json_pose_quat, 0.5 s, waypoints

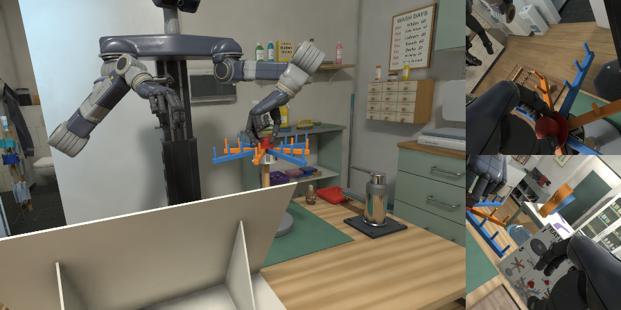R 465 -93 321, 31 9 -95, 85 41 32, 37, tips 15 21 124, 24 72 125, 7 72 125, -10 40 66, -21 39 59. L 506 157 266, 0 0 -100, 47 88 0, 22, tips 16 -29 124, 24 -65 126, 6 -66 125, -10 -42 56, -22 -42 51. Base. Camera 1178 -178 402, -92 32 -23, 34 94 -5
{"right": {"position": [0.465, -0.093, 0.321], "rotation": [0.108, 0.528, 0.833, 0.123], "gripper": 0.037, "thumb": [0.015, 0.021, 0.124], "index": [0.024, 0.072, 0.125], "middle": [0.007, 0.072, 0.125], "ring": [-0.010, 0.040, 0.066], "little": [-0.021, 0.039, 0.059]}, "left": {"position": [0.506, 0.157, 0.266], "rotation": [0.000, -0.243, -0.970, -0.001], "gripper": 0.022, "thumb": [0.016, -0.029, 0.124], "index": [0.024, -0.065, 0.126], "middle": [0.006, -0.066, 0.125], "ring": [-0.010, -0.042, 0.056], "little": [-0.022, -0.042, 0.051]}, "base": [0.000, 0.000, 0.000]}

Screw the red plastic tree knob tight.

{"right": {"rotation": [0.107, 0.528, 0.833, 0.123]}, "left": {"position": [0.506, 0.156, 0.267], "rotation": [0.004, -0.534, -0.845, 0.001], "gripper": 0.007, "thumb": [0.015, -0.043, 0.120], "index": [0.023, -0.057, 0.123], "middle": [0.006, -0.058, 0.123], "ring": [-0.010, -0.043, 0.056]}}
